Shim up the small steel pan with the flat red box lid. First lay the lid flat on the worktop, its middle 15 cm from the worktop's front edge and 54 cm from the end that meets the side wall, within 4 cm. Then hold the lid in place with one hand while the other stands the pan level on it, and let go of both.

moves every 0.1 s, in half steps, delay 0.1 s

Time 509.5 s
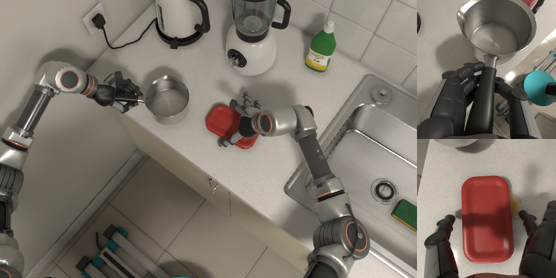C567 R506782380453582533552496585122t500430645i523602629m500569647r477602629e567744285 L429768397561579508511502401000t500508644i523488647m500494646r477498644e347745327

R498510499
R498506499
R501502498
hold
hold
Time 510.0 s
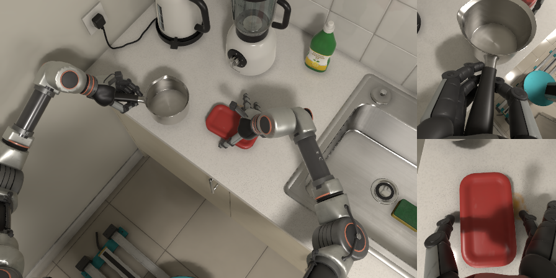C567 R506785379453582533552496585122t500430645i523602629m500569647r477602629e566746284 L429768397561579508511502401000t500508644i523488647m500494646r477498644e347745327

hold
Rt500506500m500495500
Rt500512500m500489500
R500500500500498500500m500489499
Rt500508499m500490499
Rt500505499m500496499
Rt500505499m500495500
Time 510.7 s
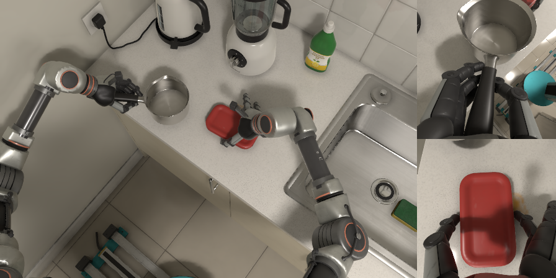C567 R506785380452582532551496586098t500441646i523602629m500556646r477602629e566745285 L429768397561579508511502401000t500508644i523488647m500494646r477498644e347745327

Rt500498500
Rt500499501i500498502m500489501r500498502
Rt500504502i500494505m500483501r500495504
Rt500509502m500483500r500494505
Rt500512501i500494505m500482499r500494505
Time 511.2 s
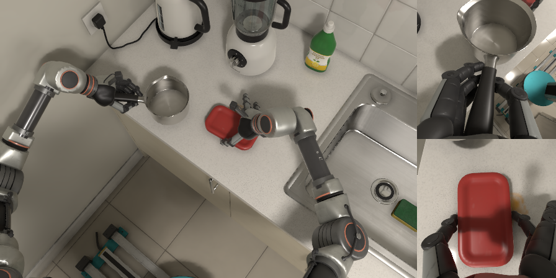C567 R506785380452582532551496586094t500439645i523601631m500551647r477601631e566745285 L429768397561579508511502401000t500508644i523488647m500494646r477498644e347745327

Rt500515501i500494505r500494505
Ri500494505r500493505
Rt500513501i500493505m500482499r500493504
Rm500481499r500493504
R498492499r500493504
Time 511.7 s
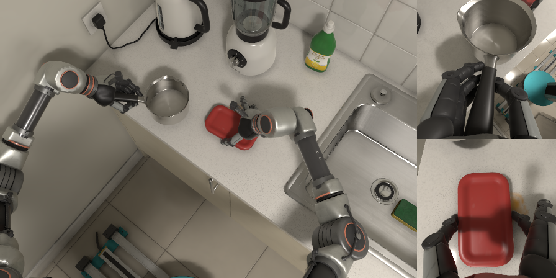C567 R506785379452582532551496586092t500441645i523591638m500551647r477591638e566745285 L429768397561579508511502401000t500508644i523488647m500494646r477498644e347745327

R497480495i500498501r500493504
R492478491i500498501r500493504 Li500511495
R488486487i500498501r500493503
R489492488i500497502
R494496492
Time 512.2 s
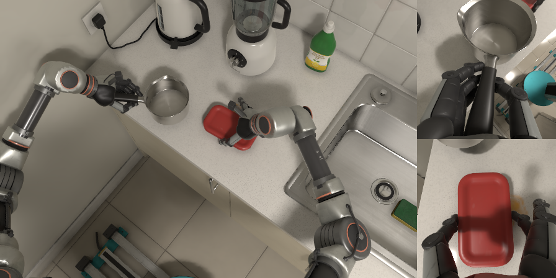C567 R504781378453582532551496586092t500441645i523587641m500551647r477581644e567744284 L429768397561579508511502401000t500508644i523488647m500494646r477498644e347745327

hold
R498500499
hold
hold
Lt500494498
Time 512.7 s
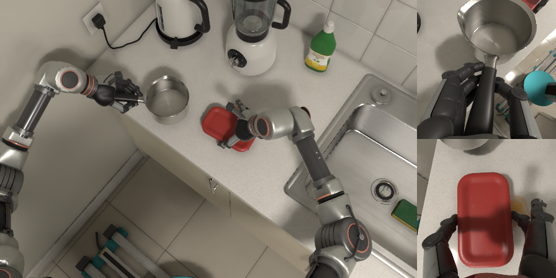C567 R504781377453582532551496586092t500441645i523585643m500551646r477578645e568744284 L429768397561579508511502401000t500508644i523488647m500494646r477498644e347745327

R500508500
R500516500
R498518499
R500516500
R500510500
hold
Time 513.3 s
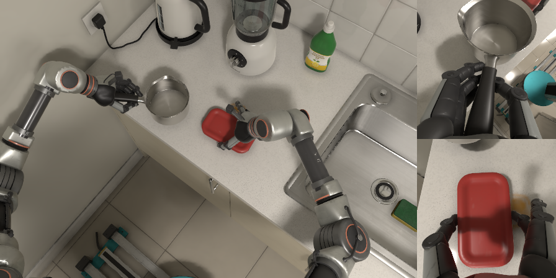C567 R503784377452582532551496586092t500441645i523585643m500551646r477578644e567746284 L429768397561579508511502401000t500508645i523488647m500494646r477498644e347745327

hold
hold
Rt500507501m500491500
Rt500501500m500500501r500501500
Rt500499500m500501500r500501500
Rt500498500m500501500r500501500
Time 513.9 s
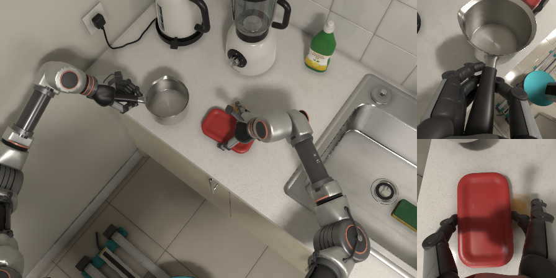C567 R503784377453582533551495586094t500440645i523585643m500552647r477579644e567746283 L429768397561579508511502401000t500508645i523488647m500494646r477498644e347745327

Rt500497501m500501500r500499500
Rt500497501i500501499m500503500r500501499
Rt500489500i500509494m500513500r500511494
Rt500488500i500510493m500514500r500513493
Rt500488499i500511492r500517490
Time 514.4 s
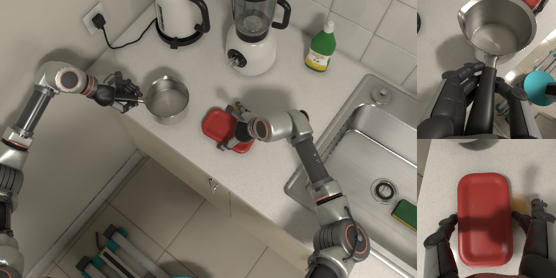C567 R503785377453582533551495586104t500436646i523586641m500557647r477582642e567746283 L429768397561579508511502401000t500508645i523488647m500494646r477498644e347745327

Rt500489497i500510493r500512492
R507498495t500496499i500508493r500509493
R515498489t500502500
R523500483500502500500t500506501i500503497r500504496
R527500481t500506501i500502498
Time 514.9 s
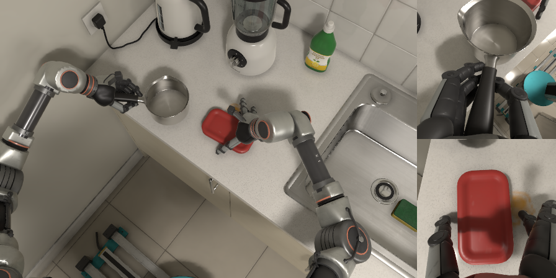C567 R505785376453582532551496586126t500423644i523599633m500568647r477599632e568746282 L429768397561579508511502401000t500508645i523488647m500494646r477498644e347745327

R528500479t500505500
R528502479500502500500
R524502481
R521502484t500502500i500505495
R515502489
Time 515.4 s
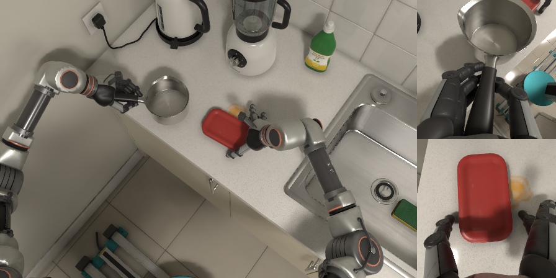C567 R512785371453582533553496585120t500430645i523597634m500568647r477600632e574746276 L429768397561579508511502401000t500508645i523488647m500494646r477498644e347745327

R508502494
hold
hold
Rt500503500m500498500r500503497 L516496493
Rt500508500m500492500 L533494486
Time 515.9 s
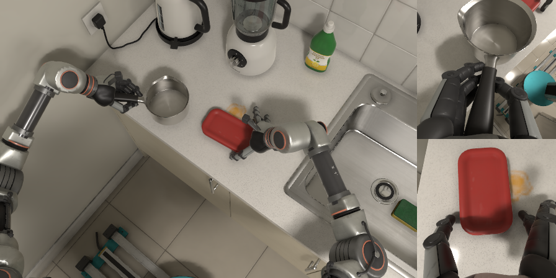C567 R514785369453582533553496585119t500431645i523598633m500568647r477600632e576746274 L429768397561579508511502401000t500508645i523488647m500494646r477498644e347745327

Rt500512500m500488500 L545492481501498498500
Rt500512500m500489500 L551494478
Rm500496500 L553494475
Rt500507500m500496500 L555494476501498498500
Rt500504501m500499500 L555496476
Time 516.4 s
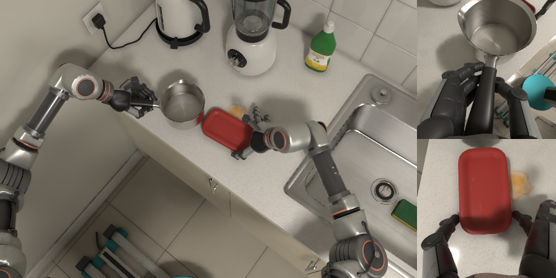C567 R514785369453582533553497585097t500441645i523598633m500556647r477599632e575746274 L442766391561579509512503401000t500508645i523488647m500494646r477498644e351746329

Rt500500501i500504496m500492500r500503497 L554498477501498498500
Rt500504502i500501499m500485501r500499500 L555498476
Rt500508502i500497502m500481500r500496503 L555500476
Ri500495504m500484500r500495504 L554500477501498498500e534510506
Rt500514501i500496503m500482499r500496503 L552500476e536510504
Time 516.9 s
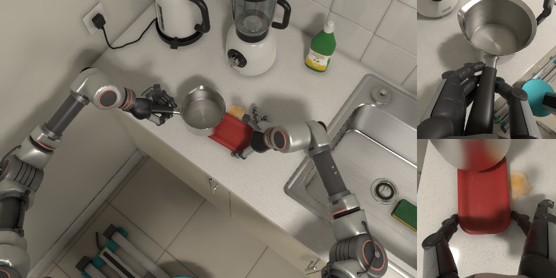C567 R514785369453582533553496585093t500440646i523594637m500551647r477594637e575746274 L457767385560579511513504401000t500508645i523488647m500494646r477498644e359747331

Ri500498502r500498502 L553498475503498497500e534508506
Ri500498501r500498501 L554500477e534506506
R500504500t500512500 L548502478501498498500e533504505
Ri500498501m500483499r500498501 L541504480e529504503
Rt500511501i500496502r500496503 L526510488501500498500e518508500
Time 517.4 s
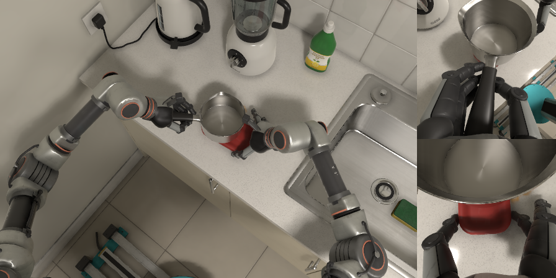C567 R514785369453582533553496585092t500441645i523589640m500551647r477589640e576746274 L472768379559579513515505401000t500508645i523488647m500494646r477498644e368749332

Rt500510501i500495503m500485500r500495503 L512514495
Rt500509501i500495503m500487500r500496502 L504516498
Rt500508501i500495502m500489500r500499500 L501514498
Rt500507501i500497501m500490500r500497502 L500508500
Ri500498501r500495503
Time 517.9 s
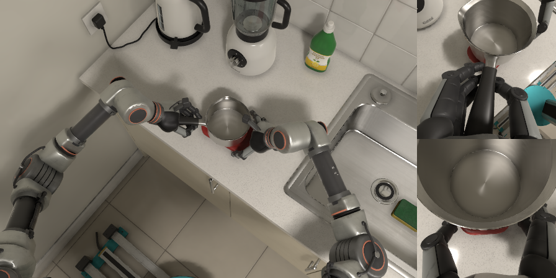C567 R514785369453582533553496585093t500441645i523582643m500551647r477588640e576746274 L475772378559579513515506401000t500508645i523488646m500494646r477498644e371751332

Ri500498501m500490500r500496502
Rr500498501
Rt500512501m500484500r500498501 L500500500500500500500t500495498i500508497m500503499
Rt500514501m500482499r500496502 Lt500498499i500503499m500501499
Rt500513501i500499500 Lt500501500i500499500m500499500r500499500
Ri500498501r500495503 Lt500501500i500499500m500499500r500498500
Rm500483500r500494503 Lt500502500i500498500m500498500r500497500
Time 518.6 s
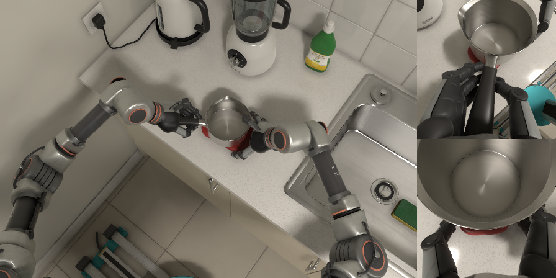C567 R514785369453582533553496585092t500440645i523579645m500550646r477586641e576746274 L475772378559579513515506401000t500510645i523487647m500493646r477497644e371751332

Lt500502500i500498500m500497500r500497500
Lt500507500i500494500m500493500r500492501
Lt500513500i500489500m500488501r500486502
R499504502 Lt500520499i500485500m500484501r500483502
Rr500494503 Lt500519499i500483499m500483500r500482501
Lt500513500i500489500m500486500r500484501
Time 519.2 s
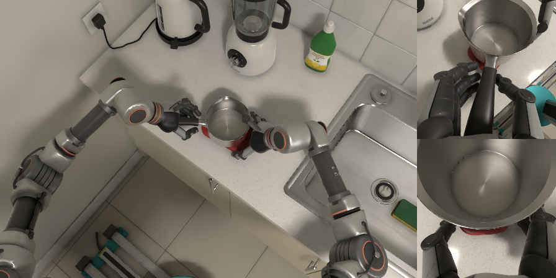C567 R514785369453582533553496585092t500440645i523578645m500550647r477585642e576746274 L475772378560579514515506401027t500524645i523474647m500479647r477481646e371751332

Li500495500
Li500500501
Lt500501500i500501500
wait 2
Rt500506501m500491500r500497501 L502486501t500505500i500495500m500495500r500495500
Rt500501500m500500501r500501500 L503470500t500507500i500493500m500493500r500493500
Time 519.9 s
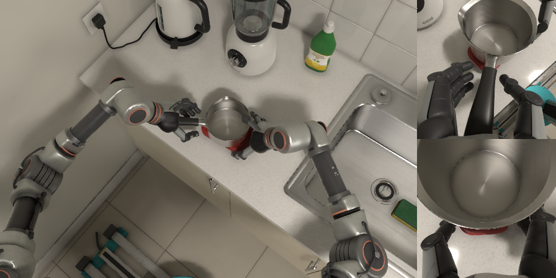C567 R514785369453582533553496585092t500440645i523578645m500550647r477584642e576746274 L475772378560579514515506401048t500534645i523468647m500468647r477468647e371751332

Rt500499500m500501500r500501500 L503460500
Rt500498500m500501500r500499500 L503458500
Rt500497501m500501500r500499500 L503456500
Rt500496501m500502500 L501454498
Rt500491501i500510495m500513500r500505497 L494452498
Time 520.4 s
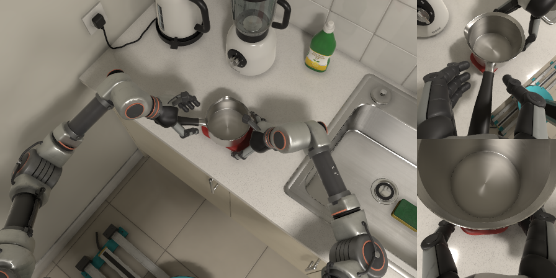C567 R514785369453582533553496585097t500439644i523578645m500553647r477585642e576746274 L475761377560579514515506401060t500540645i523461647m500462647r477462647e372746335

R501504498t500488501i500514492m500516500r500511493 L490450497
R512498489t500488500i500517489r500514491 L483446496e497478510
R526488482t500489498i500515489r500512491 L480444496e493480508
R538476477t500495499i500511492m500501500r500508494 L483454496
R545466472t500501500i500507495 L487470497
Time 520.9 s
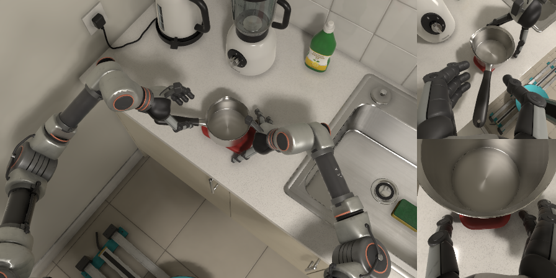C567 R517784367453582533553496585126t500424645i523595635m500569647r477598633e578745272 L472747376560579514515506401061t500540645i523461647m500462647r477462647e370740338

R549454468t500505501i500504497 L494488498
R550444469t500506500r500501499 L498496499
R548438472t500505500 L500500500
R543438474t500503499
R533452480
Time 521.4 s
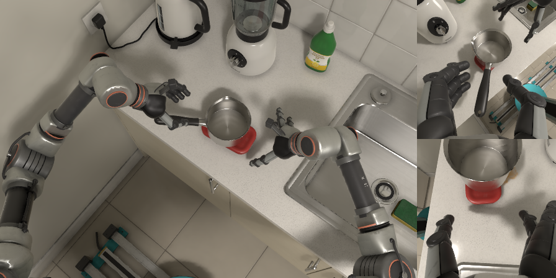C567 R530771359453582534553495585123t500428645i523602629m500569647r477602630e587739263 L470743376560579514515506401061t500540645i523461647m500462647r477462647e369738338

R522468487r500502498
R508484494
hold
hold
hold
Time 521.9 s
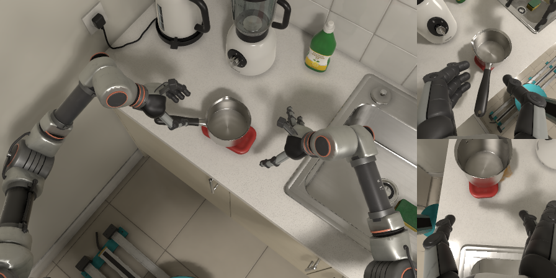C567 R535763356453582533553496585121t500430645i523602629m500569647r477601631e590735261 L470743376560579513515506401061t500540645i523461647m500462647r477462647e369738338

hold
hold
hold
hold
hold
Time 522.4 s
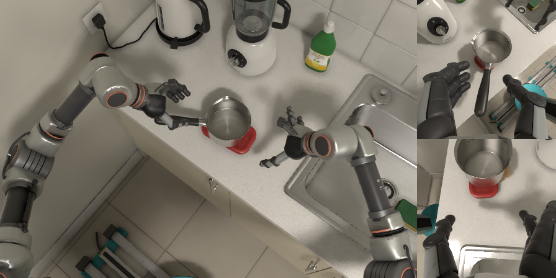C567 R535763356453582533553496585121t500430645i523602629m500569647r477601631e590735261 L470743376560579513515506401061t500540645i523461647m500462647r477462647e370738338

hold
hold
hold
hold
hold
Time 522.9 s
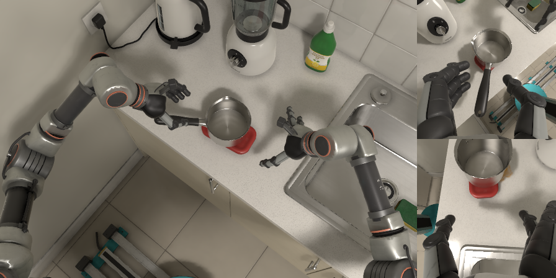C567 R535763356453582533553496585121t500430645i523602629m500569647r477601631e590735261 L470743376560579513515506401061t500540645i523461647m500462647r477462647e370738338

done
